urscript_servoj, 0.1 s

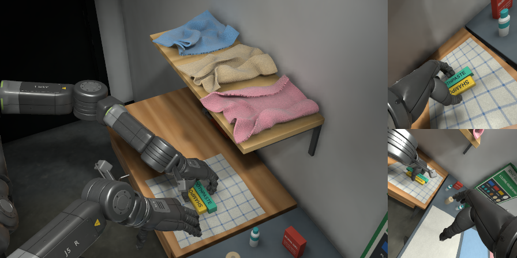R joints 35 117 -14 131 96 -54 38, 381 -367 988, 0 0 -100, 100 0 0, 96, tips 15 -12 123, 21 106 124, 4 106 125, -13 107 122, -28 104 102. L joints 87 -12 -85 65 41 -82 78, 560 -172 806, -1 -1 -100, -100 1 1, 60, tips 15 -9 125, 24 -84 125, 6 -84 125, -10 -40 66, -22 -39 59. Torso joints 190. Base. Camera 207 -861 1771, 32 66 -68, 89 -45 -1
servoj([0.6151, 2.0470, -0.2396, 2.2888, 1.6787, -0.9459, 0.6685]) # right
rq_move(0) # right
set_thumb([0.015, -0.012, 0.123]) # right
set_index([0.021, 0.106, 0.124]) # right
set_middle([0.004, 0.106, 0.125]) # right
set_ring([-0.013, 0.107, 0.122]) # right
set_little([-0.028, 0.104, 0.102]) # right
servoj([1.5188, -0.2066, -1.4903, 1.1330, 0.7149, -1.4365, 1.3598]) # left
rq_move(96) # left
set_thumb([0.015, -0.009, 0.125]) # left
set_index([0.024, -0.084, 0.125]) # left
set_middle([0.006, -0.084, 0.125]) # left
set_ring([-0.010, -0.040, 0.066]) # left
set_little([-0.022, -0.039, 0.059]) # left
set_torso([0.190])
set_base([0.000, 0.000, 0.0000])

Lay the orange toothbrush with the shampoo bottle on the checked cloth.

servoj([0.6194, 2.0488, -0.2387, 2.2883, 1.6832, -0.9477, 0.6661]) # right
servoj([1.5658, -0.1984, -1.4840, 1.1537, 0.7580, -1.4598, 1.3585]) # left
rq_move(95) # left
set_thumb([0.015, -0.010, 0.125]) # left
set_ring([-0.010, -0.040, 0.065]) # left
set_torso([0.189])
set_base([0.000, 0.000, -0.0001])
